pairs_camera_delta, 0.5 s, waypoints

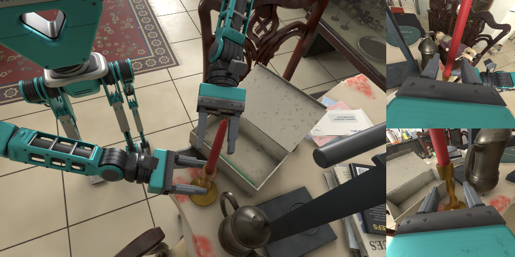R 19 120 575, 96 18 20, -5 85 -53, 58. L 45 35 472, -13 96 -25, -99 -13 1, 52. Camera 662, 6 -53 -85

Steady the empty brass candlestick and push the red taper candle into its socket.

R: position x=-57 y=-11 z=-14 rotation rx=+0.0 ry=-0.1 rz=+0.1 | L: position x=+8 y=-64 z=+3 rotation rx=+0.1 ry=+0.3 rz=+0.3
